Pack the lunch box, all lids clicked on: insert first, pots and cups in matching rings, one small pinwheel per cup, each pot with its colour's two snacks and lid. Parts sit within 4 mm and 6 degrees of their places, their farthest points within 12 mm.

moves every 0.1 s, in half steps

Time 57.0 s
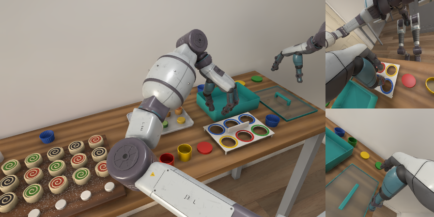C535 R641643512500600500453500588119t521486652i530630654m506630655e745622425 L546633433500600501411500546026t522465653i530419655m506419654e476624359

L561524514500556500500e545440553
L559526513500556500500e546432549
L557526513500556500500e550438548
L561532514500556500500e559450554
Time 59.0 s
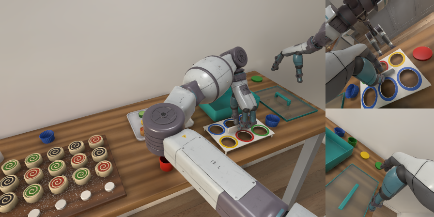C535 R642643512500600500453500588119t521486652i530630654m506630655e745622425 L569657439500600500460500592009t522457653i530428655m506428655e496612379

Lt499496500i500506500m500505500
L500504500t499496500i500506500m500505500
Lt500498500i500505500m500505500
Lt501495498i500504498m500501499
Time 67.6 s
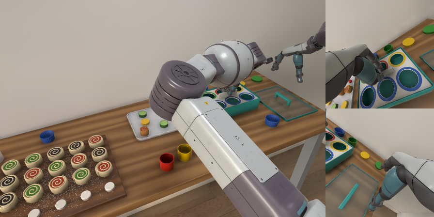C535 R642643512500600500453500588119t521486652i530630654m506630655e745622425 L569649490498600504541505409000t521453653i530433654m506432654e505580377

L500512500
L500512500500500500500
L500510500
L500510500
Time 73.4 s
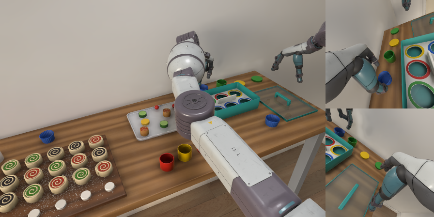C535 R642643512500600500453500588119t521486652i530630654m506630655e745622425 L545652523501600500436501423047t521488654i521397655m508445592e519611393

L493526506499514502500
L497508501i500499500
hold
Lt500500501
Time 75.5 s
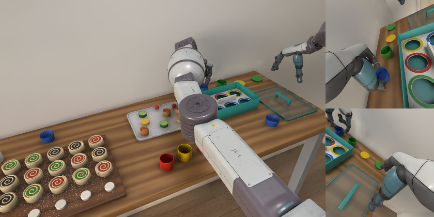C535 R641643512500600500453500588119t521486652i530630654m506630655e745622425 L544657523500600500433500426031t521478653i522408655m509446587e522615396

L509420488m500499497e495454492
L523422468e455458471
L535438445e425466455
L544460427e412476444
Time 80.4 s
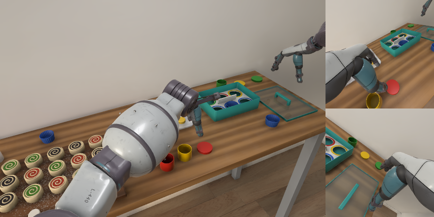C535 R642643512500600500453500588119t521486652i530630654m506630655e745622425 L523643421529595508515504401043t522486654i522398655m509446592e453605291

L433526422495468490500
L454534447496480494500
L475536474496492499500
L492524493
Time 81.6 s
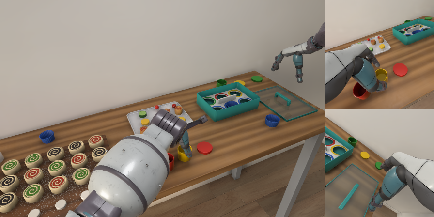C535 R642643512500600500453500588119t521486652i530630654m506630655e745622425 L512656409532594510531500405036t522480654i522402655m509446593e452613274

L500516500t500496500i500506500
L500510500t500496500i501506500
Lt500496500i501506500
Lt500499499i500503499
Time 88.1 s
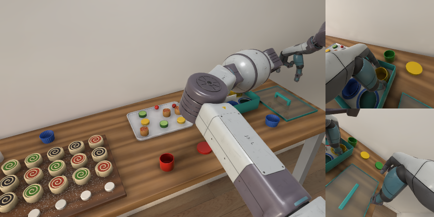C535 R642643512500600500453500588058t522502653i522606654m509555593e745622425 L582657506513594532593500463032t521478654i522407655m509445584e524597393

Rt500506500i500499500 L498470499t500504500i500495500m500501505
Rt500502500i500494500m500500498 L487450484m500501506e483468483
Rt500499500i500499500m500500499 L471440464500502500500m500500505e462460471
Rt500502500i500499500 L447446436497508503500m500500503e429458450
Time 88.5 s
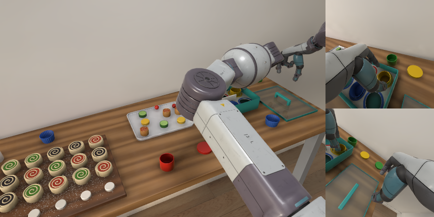C535 R642643512500600500453500588048t522509653i522601654m509555592e745622425 L579648503513594532593500462039t521483654i522402655m509446590e520591390

R496498499t500504500m500500501 L426468411494514504500m500500502e400468431
R480500503500504500500 L414486398492518505500e389480421
R455502511499506502500t500502500i500497500m500499500 L413498394489520507500m500500501e389486412
R424502521499518508500i499500500m500500501 L413500395489522507500e396488406
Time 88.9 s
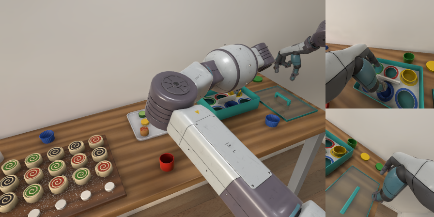C535 R639643512499600500455500589045t522513653i522602654m509555593e742622428 L565644485512595528588502453039t521483654i522401655m509446592e498586374

R401504525500532513500t500501500m500500501 L413504394489522507500e401492399
R385504528500542517500i500501500m500501500 L413504394489522507500e408496396
R378502530499546519500 L413500394489522507500e415496390
R378504532499548519500 L413500394489522507500e418504382
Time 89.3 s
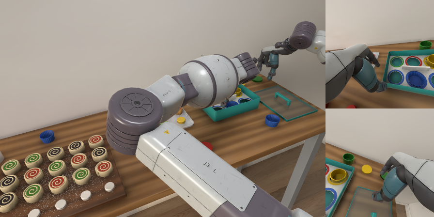C535 R618644518489599500477497597044t522513653i521601654m509555593e725623440 L547644463511597520580504440039t521483654i522401655m509446593e478584352

R376504531501548520500m500499500 L415500394489522507500e422508375
R376506531501548520500 L415500394491522507500e430514372
R376508529501548520500 L415500394491524507500e438518366
R381516529499546519500 L413502394489522507500e446522363
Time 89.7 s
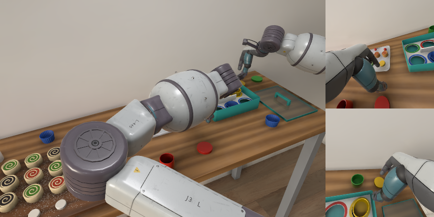C535 R591644525476597505512498599044t522514653i521601654m509554593e700625450 L529644440507599513569504427039t521483654i522401655m509446593e463587325

R390526526500540517500 L413500394489522507500e453528357
R420536520502528511500 L415500394489522507500e464530359
R455540511502516505500 L419502396491522507500e471546359
R483526505 L422508399491520507500e476568368
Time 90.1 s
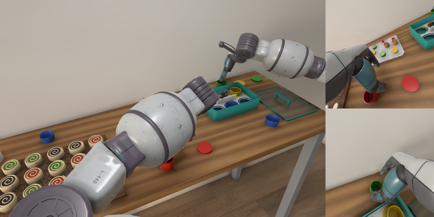C535 R571650529469594512537500593044t522514653i522601654m509554593e682628454 L511644417503600505556502417039t521483654i522401655m509446593e455594295

R496512500 L427522403492516505500e487566374
L443532430495510502500
L468538460497504501500
R501500503 L487528484
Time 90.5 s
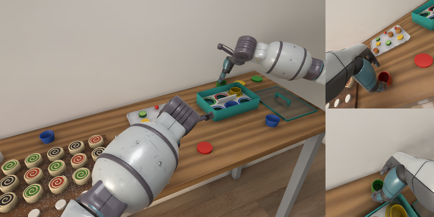C535 R569652529468594513538500593044t522514653i522601654m509554593e682629455 L497649399500600501547501412039t521483654i522401655m509446593e453606274

L499514497
hold
L500500500
hold
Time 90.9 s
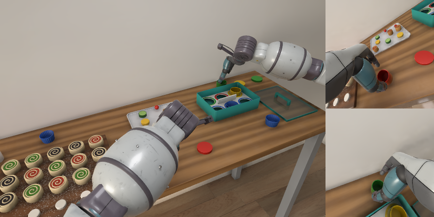C535 R570653530468594513538500593044t522514653i522601654m509554593e682629455 L496652398500600500547500412039t521483654i522401655m509446593e453606273

hold
R503514499t500502500i500497500 L499520502t500497500i500503500
R504526500t500505500i500495500 L501540503t500495500i500505500
R502530501i500495500 L500540500i500505500
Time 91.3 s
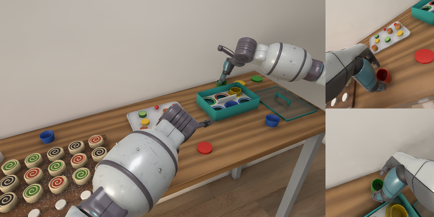C535 R570655530468594513538500593041t522515653i522599654m509554593e682630454 L496656399500600500547500412035t522481654i522404655m509446593e453608273

R500524500t500504500i500495500 L500524500t500496500i500505500
R501520498t499504500i500495500 Lt500496500i501506500
R502516501t499504500i500495500 Lt500496500
R502510501t499504500i500495500 L500500500t500499500i500502500
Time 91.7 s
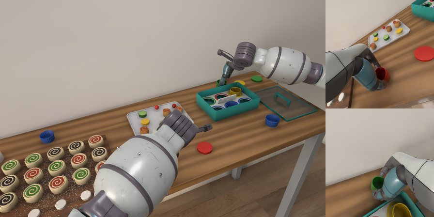C535 R570660530468594513538500593033t521520653i522593655m509554593e683632454 L496659398500600500547500412030t521477654i522409655m509446593e453609273

R500504500t500504500i500495500 Lt500496499i500504499m500500498
Rt501500500i500501500 Lm500500496
Rt500503499i500497499m500500499 Lt500494499i500505499
Rt500504499m500500496 Lm500500496
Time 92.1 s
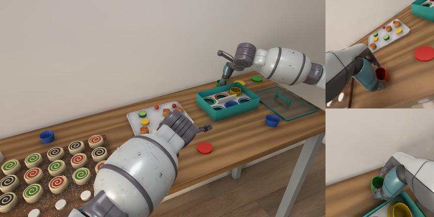C535 R570660530468594513538500593031t521522654i522592655m509554593e683632454 L496659399500600500547500412029t521477653i522409655m509446590e453609273

Ri501495500 Lm500500496
R500498500m500500496 Lt501495500
R500482500m500500496
R498460499
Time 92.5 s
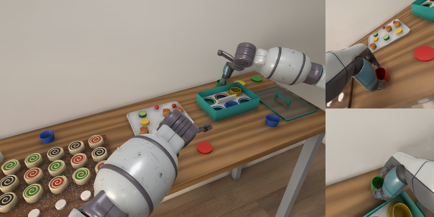C535 R570659530468594513538500593030t521522653i522590655m509554587e683632454 L496659399500600500547500412029t521477653i522409655m509446586e453609273

R495430492m500501497
R489414479
R470420448
R449442417
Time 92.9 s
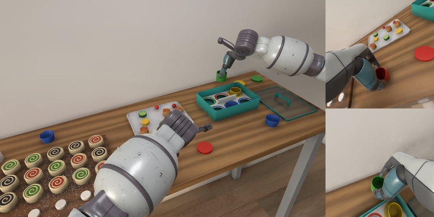C535 R567643525468594513538500593030t521522653i522590655m509555585e680625455 L496659399500600500547500412029t522477654i522409655m509446585e453609273

R437468398
R435488393
R436504396
R442512404
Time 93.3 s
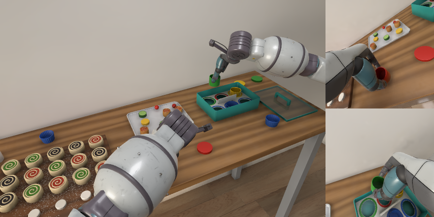C535 R554639503468594514538499592030t521522653i522590655m509555585e671623456 L496659398500600500547500412029t522477654i522409655m509446585e453609273

R456520428e468494501
R472524455e483482500
R490516481e494484500
R498508493
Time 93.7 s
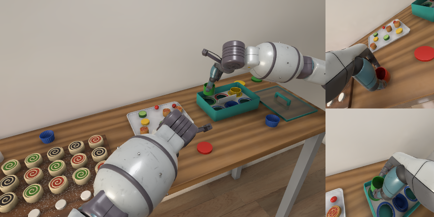C535 R548643492469594514538499592030t521522653i522590655m509555585e667621456 L496659398500600500547500412029t522477654i522409655m509446585e453609273

hold
R500500500498500499500
hold
R500502500
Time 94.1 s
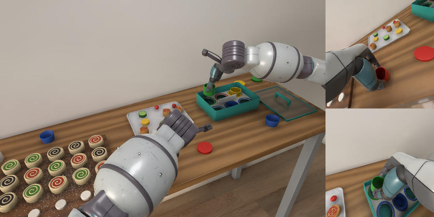C535 R548643492469594513538500592030t521522653i522590655m509555585e667620456 L496659399500600500547500412029t522477654i522409655m509446585e453609273

R500514500
R502528501501500498500
R502540501
R500546500499500497500
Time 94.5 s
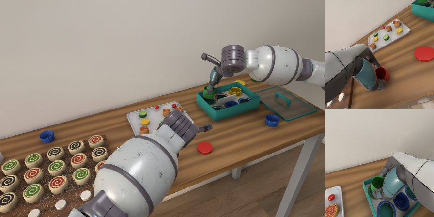C535 R548648492470594513538499592030t521522653i522590655m509555585e667623456 L496659399500600500547500412029t522477654i522409655m509446585e453609273

R500544500
R500536500
R500530500
R500522500
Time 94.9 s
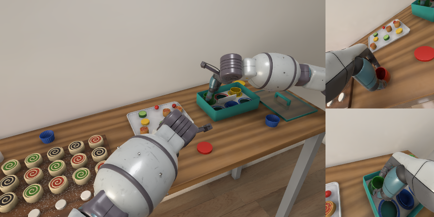C535 R548656492470595513538500592030t521522653i522590655m509555585e668627456 L496659399500600500547500412029t522477654i522409655m509446585e453609273

R500512500
hold
Rt501504500i500497499
hold
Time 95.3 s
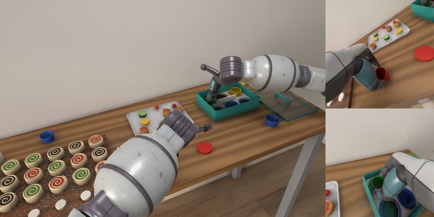C535 R548658492470595513538500592030t521522653i522590655m509555585e668627456 L496659399500600500547500412029t522477654i522409655m509446585e453609273

Rt501503500
R497502501t500501500i500499500
Rt499500500i500500501 L500498500
R497504501t499499500i500501501 L500480500
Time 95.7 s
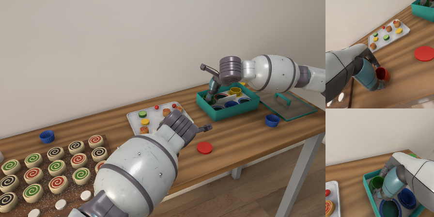C535 R548658492470595513538500592031t522522653i522591655m509555585e667627456 L496659399500600500547500412029t522477654i522409655m509446585e453609273

Ri500501500 L501456503
R500502500t500498500 L510424514500502500500e502466518
Rt500496500i500503500 L521408531500506500500
R502488501t500495500i500507500m500500502 L543420563500516500500
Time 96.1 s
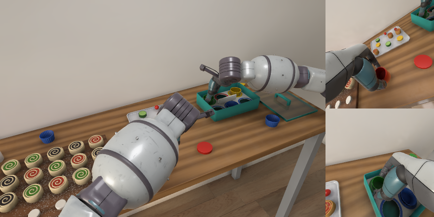C535 R548659492470595513538500592033t521520653i522592655m509555585e667628456 L497648400500600501546500411029t522477654i522409655m509446585e453603277

R504472500i500506500m500499505 L562448591500526500500e508452605
R515452493500498500500t501499500m500499506 L573476608499532502500
R533442480500494500500t501501500m500500505 L576490613500536500500
R566448460501480503500m500500503 L576500611501536498500e520484618
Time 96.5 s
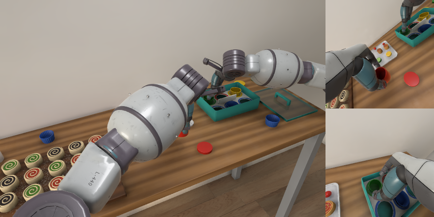C535 R551650490470595512537499593039t521517653i522599655m509554591e670624456 L512638423500600499525499403029t522477654i522409655m509446585e455595301

R596466442500464504500t500501500m500500502 L576500611503536499500e526488616
R616486434498456506500 L580502613502538501500e530494615
R617494432498452506500 L581500615502538501500e536496616
R614502433496450505500 L578504614503536499500e543498614
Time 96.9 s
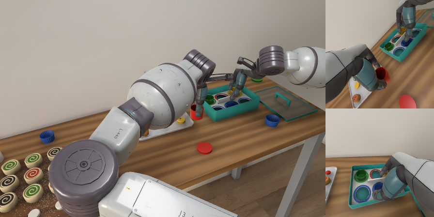C535 R569645479465594505513500599038t522518653i522599655m509554592e702624450 L527638443500600499501499400029t522477654i522409655m509446585e462593326

R612502433496450505500 L574502612503536499500
R613504431498450506500 L574502612503536499500
R613508431498452506500 L576502613503536499500e562520615
R604524438496454505500 L577502614503536499500e571520614
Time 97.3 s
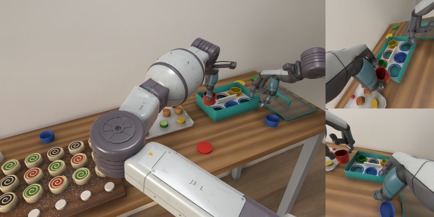C535 R593646464463592492477500597038t522518653i522599655m509554592e736626433 L543637467500600499475499403029t522477654i522409655m509446585e474595351

R590538446497460503500 L576502613502536501500e579524610
R560548465497472503500 L572508612502532501500e585524604
R530546483497486503500 L565516603503526499500
R508530496 L548520577503516499500
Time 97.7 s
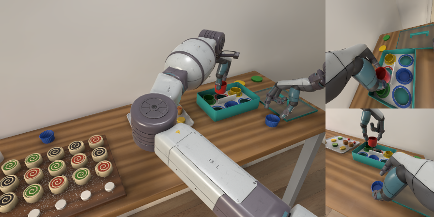C535 R609655454464591481455500589038t521518653i522599655m509554592e753625417 L561638493500600499449499414029t522477654i522409655m509446585e492600373

R501512498 L528526546
L511516521
hold
L498500499502500501500
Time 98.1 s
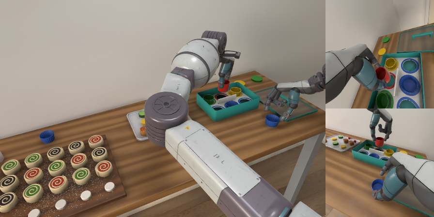C535 R609656453464591480454501589038t521518653i522599655m509554592e754626416 L565642499500600499447500415029t522477654i522409655m509446585e498603379

hold
L500502500
hold
R500506500t500498500i500501500 L500508500
